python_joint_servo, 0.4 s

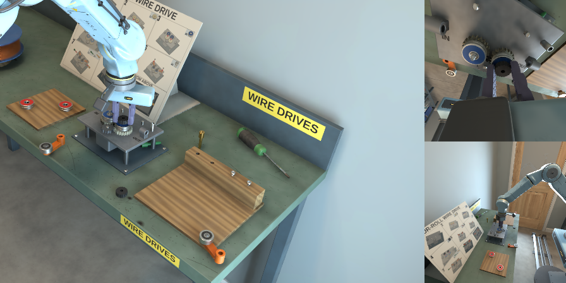R joints 0 44 7 92 -20 52 -39, 619 53 91, -1 1 -100, 58 -81 -2, 24. Torso joints 520. Base. Camera -2 -619 707, 68 44 -59, 62 -77 14
arm.servo_j([-0.008, 0.773, 0.126, 1.599, -0.349, 0.916, -0.689])
arm.gripper.move(0.024)
torso.move(0.520)
base.move(0.000, 0.000, 0.000)

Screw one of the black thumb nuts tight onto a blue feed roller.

arm.servo_j([-0.169, 0.798, -0.122, 1.548, -0.123, 0.955, 0.049])
arm.gripper.move(0.000)
